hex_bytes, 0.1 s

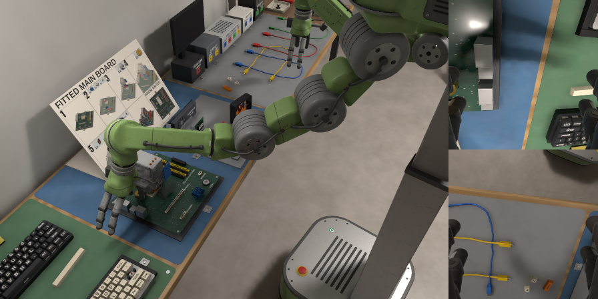R 265 770 1321, 0 100 0, -32 0 -95, 126, tips 18 -74 147, 18 74 147, -18 74 147, -18 -74 147. L -296 863 670, -20 97 -11, -36 -18 -91, 126, tips 19 74 146, 18 -74 146, -18 -74 146, -18 73 147. Base. Camera 930, -1 69 72, 100 2 0

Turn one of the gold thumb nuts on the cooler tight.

8017FC8018008008000008008008008008008008008008008008008007737E881080080080000080080080080080580C8008008008008008007FB7FF807
